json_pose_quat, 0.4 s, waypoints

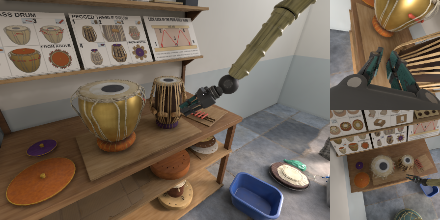R 696 -433 205, 76 22 -61, 49 -81 32, 21. Base. Camera 471 278 581, 38 -80 -46, -90 -43 1
{"arm": {"position": [0.696, -0.433, 0.205], "rotation": [0.028, 0.843, 0.307, 0.441], "gripper": 0.021}, "base": [0.000, 0.000, 0.000]}

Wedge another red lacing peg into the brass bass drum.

{"arm": {"position": [0.652, -0.555, 0.140], "rotation": [0.107, 0.834, 0.459, 0.288]}}
